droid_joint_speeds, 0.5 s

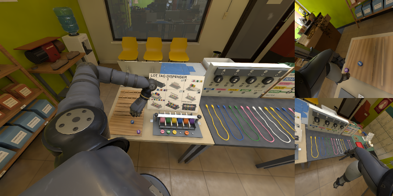R joints 110 54 -73 103 -99 96 -133, 533 -256 505, 0 0 -100, 100 0 0, 96, tips 15 -12 123, 21 106 124, 4 106 125, -13 107 122, -28 104 102. L joints 79 72 -101 110 100 -102 -147, 324 382 140, 0 -1 -100, 100 -9 0, 22, tips 15 -21 125, 15 -72 126, 6 -43 74, -10 -40 66, -22 -39 60. Torso joints 765. Base. Head 46 45. Camera 107 58 678, 49 50 -71, 72 -70 0

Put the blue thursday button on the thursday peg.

[0.00, 0.00, 0.00, 0.00, 0.00, 0.00, 0.00, 0.00, 0.000, 0.000, 0.000, 0.000, 0.000, 0.000, 0.000, 0.000, 0.000, 0.000, 0.000, 0.000, 0.000, 0.000, 0.000, -0.31, -0.02, -0.15, -0.09, -0.48, 0.28, -0.43, 0.77, 0.000, 0.000, 0.000, 0.000, 0.000, 0.000, 0.000, 0.000, 0.000, 0.000, 0.000, 0.000, 0.000, 0.000, 0.000, 0.000, 0.000, 0.000, 0.000, 0.00, 0.00]
